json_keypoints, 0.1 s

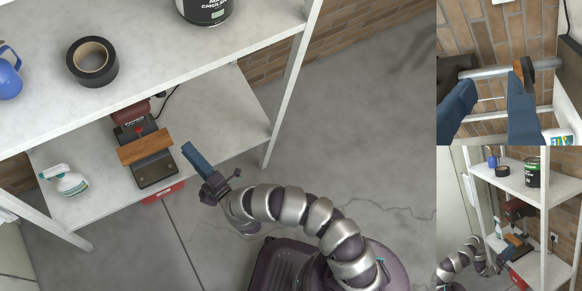R 645 -291 673, 86 -51 1, 0 -1 -100, 51. Camera 367 215 2319, 10 -32 -94, -95 -32 1
{"arm": {"points": [542.1, -230.0, 672.2, 645.1, -290.8, 708.7, 645.5, -291.4, 637.8]}}

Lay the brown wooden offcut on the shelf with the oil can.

{"arm": {"points": [558.0, -243.9, 643.1, 666.0, -296.7, 677.9, 665.5, -296.8, 606.9]}}
